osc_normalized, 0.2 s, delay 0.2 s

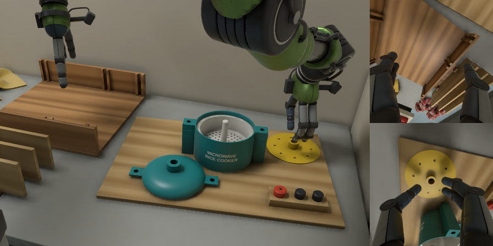R 491 -569 863, -6 0 -100, -100 -6 6, 40, tips 0 -29 146, 12 28 146, -12 28 146. L 600 -12 986, 8 -2 -100, -99 -11 -7, 126, tips 0 75 145, 12 -74 147, -12 -74 147. Base. Camera -244 -228 1340, 85 -8 -52, -7 -100 3

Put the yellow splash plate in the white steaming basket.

[0.004, -0.004, -0.087, 0.000, 0.000, 0.000, 0.62, 0.000, 0.026, 0.000, 0.000, -0.020, 0.000, 0.000, -0.020, 0.000, 0.000, 0.000, 0.000, 0.000, 0.000, 0.000, -1.00, 0.000, 0.000, 0.000, 0.000, 0.000, 0.000, 0.000, 0.000, 0.000, 0.000, 0.000, 0.000]
